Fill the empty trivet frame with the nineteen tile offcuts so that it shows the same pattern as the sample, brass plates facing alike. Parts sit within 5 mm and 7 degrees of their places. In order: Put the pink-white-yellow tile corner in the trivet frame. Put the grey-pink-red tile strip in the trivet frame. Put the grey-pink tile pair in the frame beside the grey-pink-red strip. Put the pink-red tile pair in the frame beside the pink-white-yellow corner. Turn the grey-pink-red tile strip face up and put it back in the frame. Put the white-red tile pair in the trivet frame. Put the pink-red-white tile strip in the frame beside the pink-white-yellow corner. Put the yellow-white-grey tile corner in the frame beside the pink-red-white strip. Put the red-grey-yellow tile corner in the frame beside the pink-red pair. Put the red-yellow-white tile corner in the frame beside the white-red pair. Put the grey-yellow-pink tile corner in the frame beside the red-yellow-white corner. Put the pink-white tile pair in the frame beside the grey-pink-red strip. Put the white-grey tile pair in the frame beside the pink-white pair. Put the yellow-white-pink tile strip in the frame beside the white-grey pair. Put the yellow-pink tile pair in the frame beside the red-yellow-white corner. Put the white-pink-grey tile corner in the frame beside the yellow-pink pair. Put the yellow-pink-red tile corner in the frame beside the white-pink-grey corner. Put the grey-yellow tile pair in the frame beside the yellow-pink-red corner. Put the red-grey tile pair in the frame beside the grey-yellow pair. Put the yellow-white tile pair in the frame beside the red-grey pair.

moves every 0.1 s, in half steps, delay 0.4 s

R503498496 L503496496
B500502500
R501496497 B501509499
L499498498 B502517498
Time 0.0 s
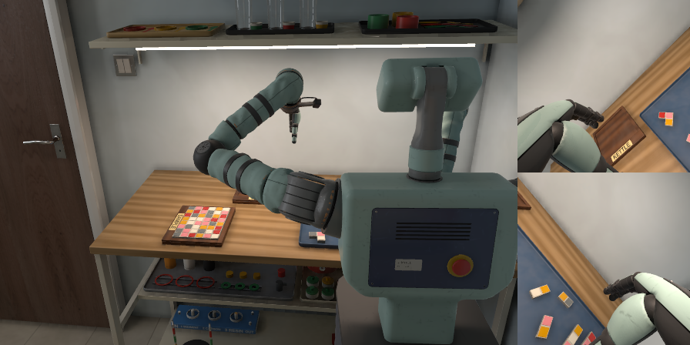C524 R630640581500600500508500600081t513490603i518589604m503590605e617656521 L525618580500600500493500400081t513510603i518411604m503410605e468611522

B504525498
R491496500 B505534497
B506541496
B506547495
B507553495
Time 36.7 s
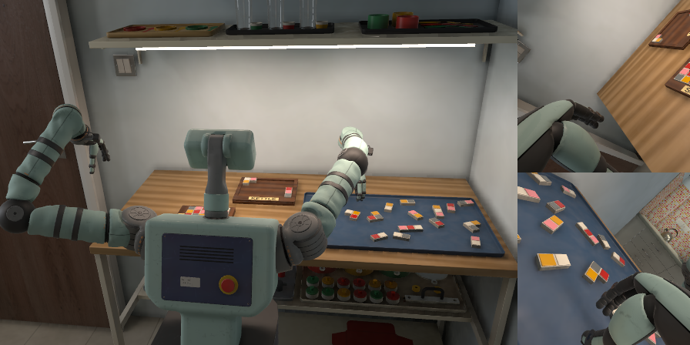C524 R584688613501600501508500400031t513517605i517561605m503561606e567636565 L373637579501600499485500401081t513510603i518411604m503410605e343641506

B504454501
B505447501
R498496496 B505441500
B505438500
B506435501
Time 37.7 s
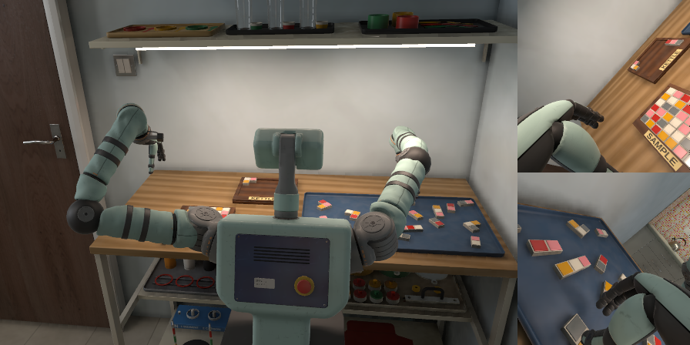C524 R636688611500600501508501400031t513517605i517561605m503561606e620636562 L426637575500600499485500401081t513510603i518411604m503410605e395641503

B504454501
B503462501
B503470500
B502480500
B501490500
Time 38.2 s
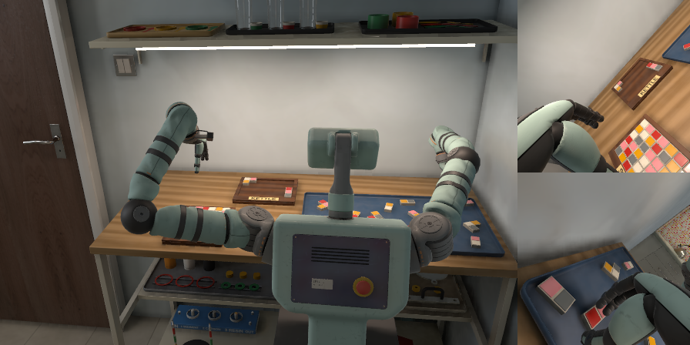C524 R668689609500600501508501400031t513517605i517561605m503561606e651636561 L458637573500600500486500401081t513510603i518411604m503410605e427641501

hold
hold
hold
hold
hold
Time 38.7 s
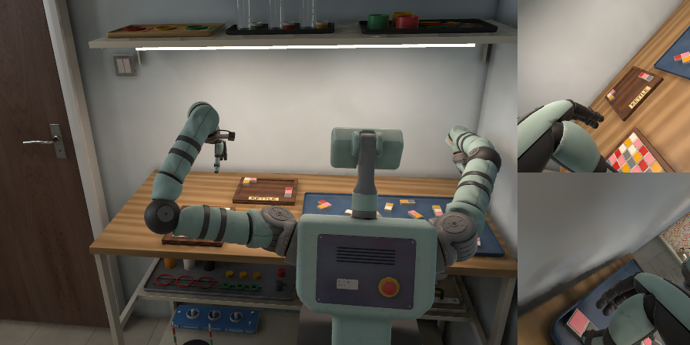C524 R677689608500600501508501400031t513517605i517561605m503561606e661636560 L467637572500600500486500401081t513510603i518411604m503410605e436641500

hold
hold
R498500496
R495510498500498500500
R492520502498496501500
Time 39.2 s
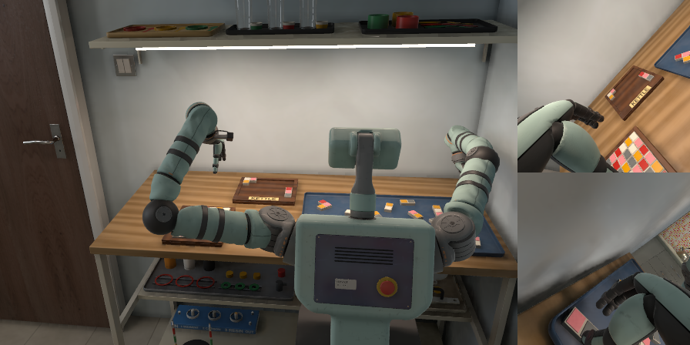C524 R677689608500600501508501400031t513517605i517561605m503561606e661636560 L467637572500600499486500401081t513510603i518411604m503410605e436641500

R494526501
R499526498
R500514496
R500504496
hold
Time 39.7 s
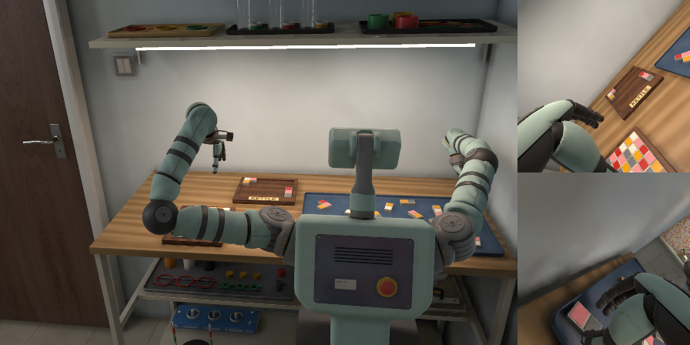C524 R676693609500600499510499401031t513517605i517561605m503561606e660639561 L467637572500600499486500401081t513510603i518411604m503410605e436641500

hold
hold
hold
R500496496
hold
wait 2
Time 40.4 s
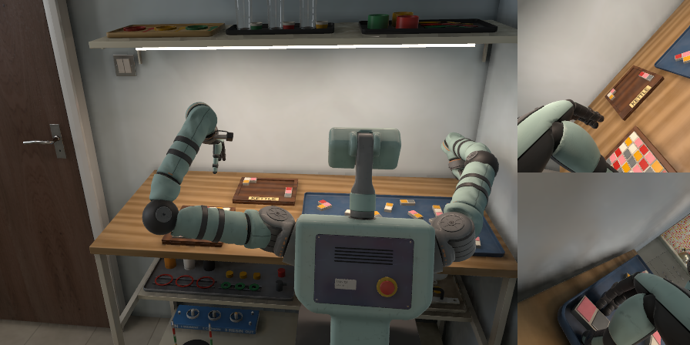C524 R676695609500600500510500401031t513517605i517561605m503561606e661640561 L467637572500600499486500401081t513510603i518411604m503410605e436641500

Rt500507500i500495500m500494500
hold
Rt500507500i500494500m500494500
Rt500501500i500498500m500499500
Rt500505498i500497499m500498499
Rt500510497i500495498m500497498
R501492497
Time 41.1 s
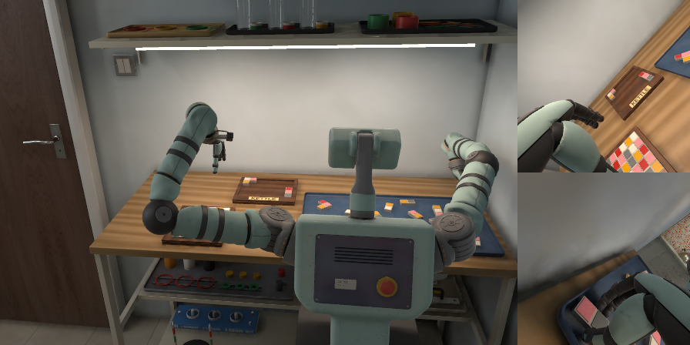C524 R676695609500600500510500401022t513522605i517557606m503557606e661640561 L467637572500600499486500401081t513510603i518411604m503410605e436641500

R500484496t501510498i500494499m500496499
R490474498503492501500i500494499
R476464505503476501500
R455462513503458501500
R433466522503440501500
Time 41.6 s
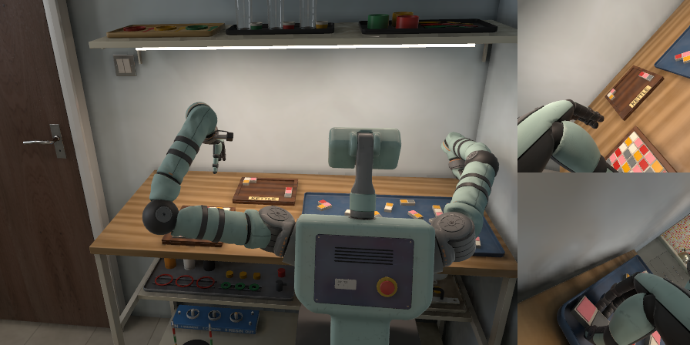C524 R676694609500600500510500401020t513523604i518556605m503556605e661639561 L467637572500600499486500401081t513510603i518411604m503410605e436641500

R420474524503428501500
R418480523504426503500
R419484520502426504500
R421486517502426504500
R420490515503426505500e489492501
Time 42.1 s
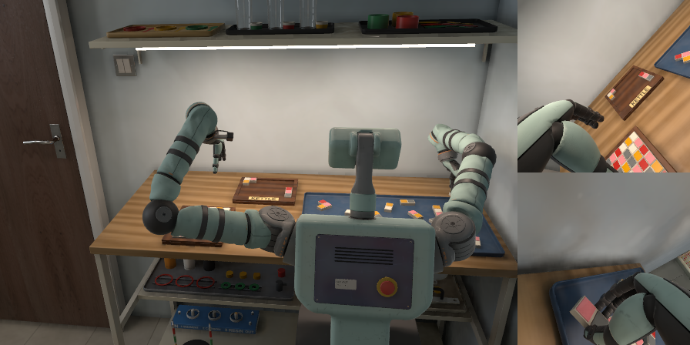C524 R664686614499600502547502412020t513523605i518556605m503556606e655630561 L467637572500600499486500401081t513510603i518411604m503410605e436641500

R419490513503426505500
R419492509503426505500
R419494507501428506500
R420496506500428504500
R421496503500426504500
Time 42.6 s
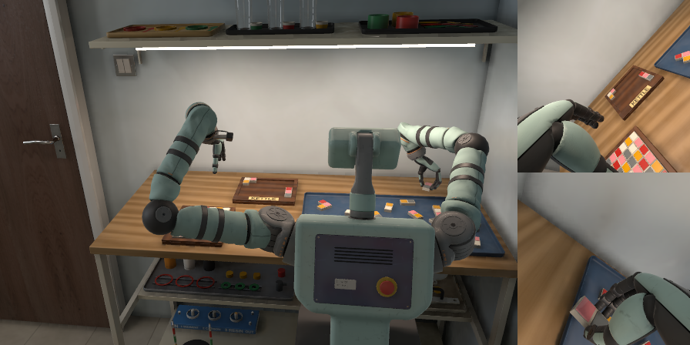C524 R641683620495600501594505465020t513523605i518556605m503556606e651625560 L467637572500600499486499401081t513510603i518411604m503410605e436641500

R420498500498426505500
R419500498498426505500
R420502495498426505500
R419502494498428505500
R419506489496426504500
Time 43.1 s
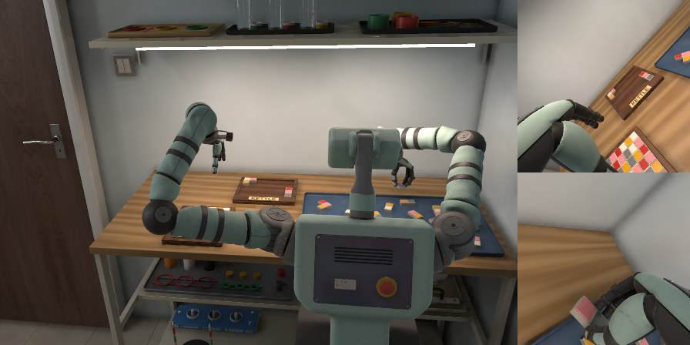C524 R617682622492600496593509536020t513523605i518556605m503556606e648623560 L467637572500600499486500401081t513510603i518411604m503410605e436641500

R418510487496426504500e494528519
R427514487497436504500
R445518489497448504500
R467516492499468503500
R488508495499488503500
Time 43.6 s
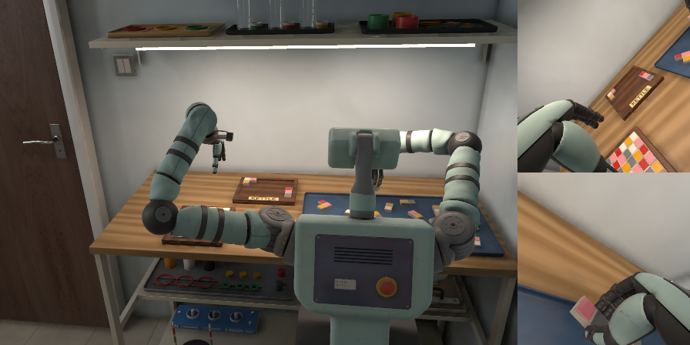C524 R593684621495599488546513588020t513523605i518556605m503556606e646627563 L467637572500600499486500401081t513510603i518411604m503410605e436640500

hold
hold
R502498499500500500500
R502498499
B500503500
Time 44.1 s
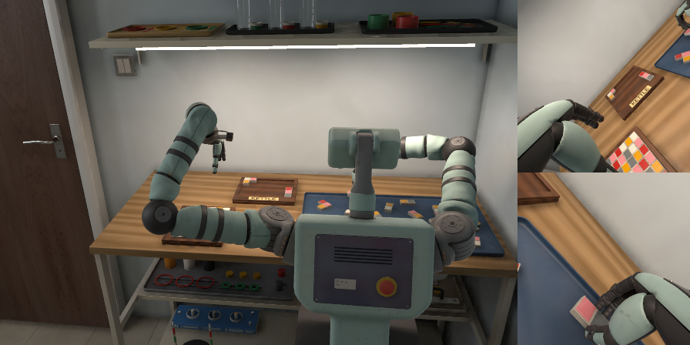C524 R582688619498599485514515598020t513523605i518556605m503556606e645630565 L467637572500600499486500401081t513510603i518411604m503410605e436640500

Rt499510497 B500511500
B500523500
B501535500
B501545500
B501553501
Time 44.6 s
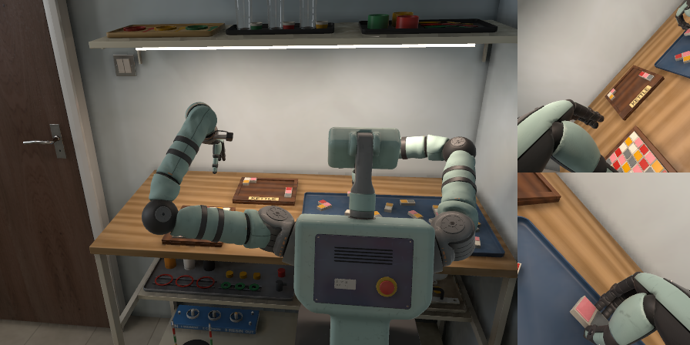C524 R582688619498599485514515598020t513523605i518556605m503556606e643630566 L466637572500600499486500401081t513510603i518411604m503410605e434640500

B501559501
B501562500
Rt501509498m501496498 B501562500
B501560501
B501556501
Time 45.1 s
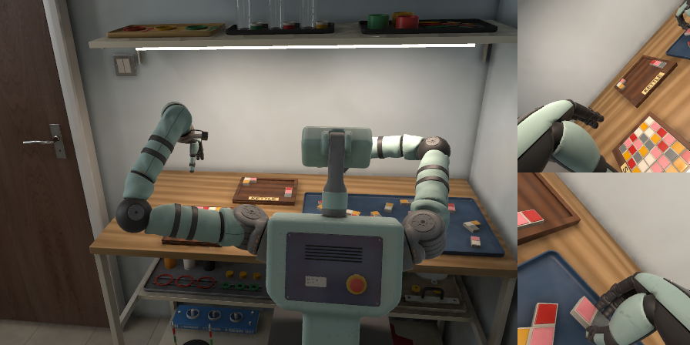C524 R558688623498599485514515598020t512523604i518556605m503556606e618630570 L442637576500600499486500401081t513510603i518411604m503410605e409640504

B501549501
B500541500
B500530500
B500518500
B500507500
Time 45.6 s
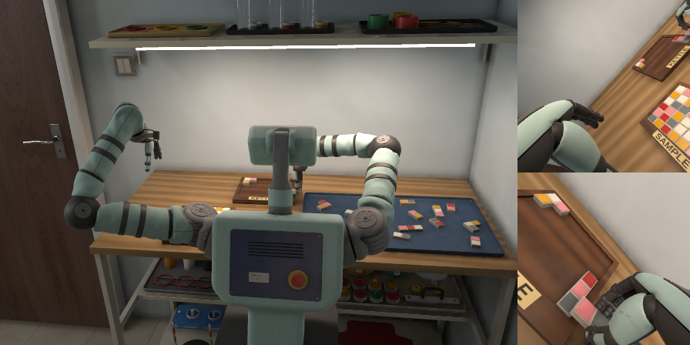C524 R525688629498599485514515598020t513523604i518555605m504556605e586630575 L409637582501600499486500401081t513510603i518411604m503410605e377640509

hold
hold
hold
hold
R496502500501502502500t502510498
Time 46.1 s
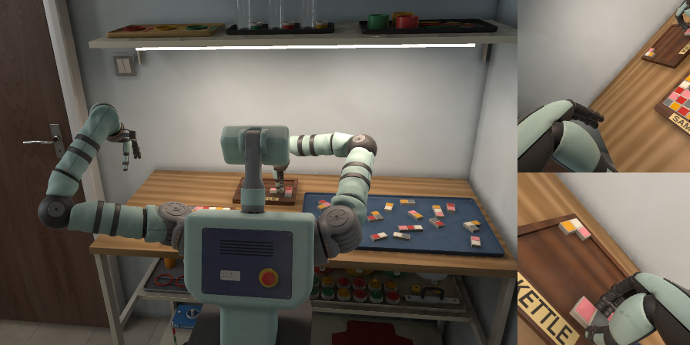C524 R514688630498599485514515598020t513523604i518555605m504556605e577630576 L398637583501600499486500401081t513510603i518411604m503410605e368640511

R497508504503504505500
R499518503
R502524499
R503514496
R504502496
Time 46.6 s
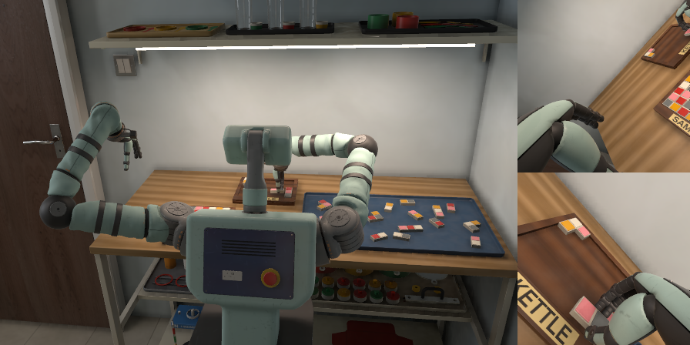C524 R513689630497599485514515598020t513523605i518555605m504556605e577631577 L398637583501600500486500401081t513510603i518411604m503410605e368640511

R506498495
R508496494
hold
hold
hold
